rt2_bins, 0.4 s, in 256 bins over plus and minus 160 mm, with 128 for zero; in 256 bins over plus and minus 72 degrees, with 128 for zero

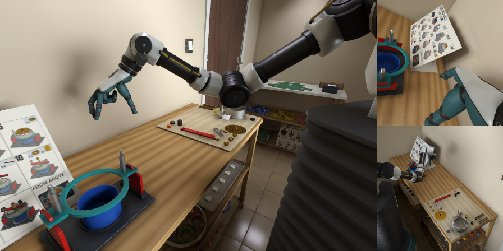R 590 -430 219, -1 0 -100, 100 3 -1, 96, tips 15 -12 123, 24 102 126, 6 107 125, -10 40 66, -22 39 60. Base. Camera 550 159 425, -31 -86 -41, -94 33 2

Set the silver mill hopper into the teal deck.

0 128 128 128 128 128 128 0 128 128 128 128 128 128 128 128 128 128 128 128 128 128 128 122 125 106
